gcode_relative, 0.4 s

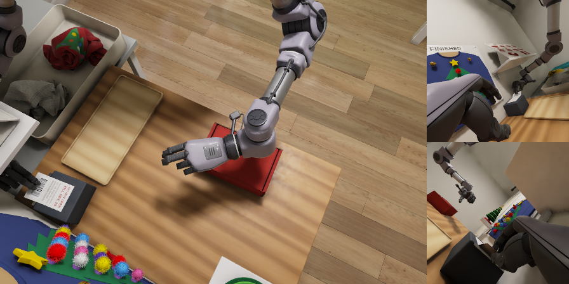R 523 -209 93, 33 72 -61, 9 62 78, 0, tips 15 40 123, 21 53 124, 5 52 125, -11 40 63, -27 38 56. L 380 182 161, 22 -68 -70, -41 59 -70, 51, tips 15 -14 124, 24 -80 125, 5 -80 125, -11 -40 66, -27 -38 59. Base. Camera 566 348 890, -32 -11 -94, -23 97 -3

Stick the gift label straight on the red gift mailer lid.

T1 G91 G1 X1.6 Y11.6 Z33.5 A2.4 B-0.3 C0.0 S0.0
T1 M100 (thumb) 0.2 2.8 -1.0
T1 M100 (index) -0.1 -1.2 -0.3
T1 M100 (middle) 0.0 -2.4 -0.8
T1 M100 (ring) 0.0 0.0 -2.5
T1 M100 (little) -0.1 1.0 -2.7
T2 G91 G1 X0.0 Y0.0 Z0.0 A0.0 B0.0 C0.0 S51.0
